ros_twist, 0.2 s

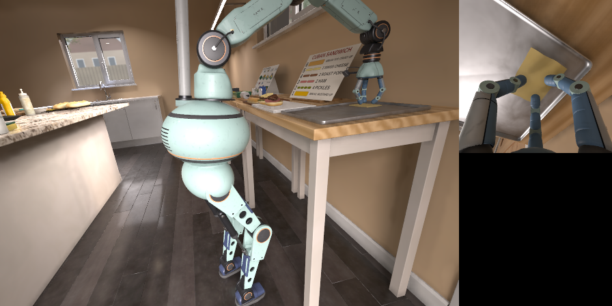R 564 -221 906, 0 0 -100, 96 -27 0, 36, tips 0 -26 146, 22 13 146, -23 13 147. Base. Camera -360 -747 1028, 42 85 -32, 88 -46 -9

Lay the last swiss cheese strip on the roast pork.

twist: {linear: {x: 0.000, y: -0.001, z: -0.054}, angular: {x: 0.00, y: 0.00, z: 0.00}}
gripper: {position: 0.036}
thumb: {thumb_x: 0.000, thumb_y: 0.000, thumb_z: 0.000}
index: {index_x: 0.000, index_y: 0.000, index_z: 0.000}
middle: {middle_x: 0.000, middle_y: 0.000, middle_z: 0.000}
cmd_vel: {linear: {x: 0.000, y: 0.000}, angular: {z: 0.00}}
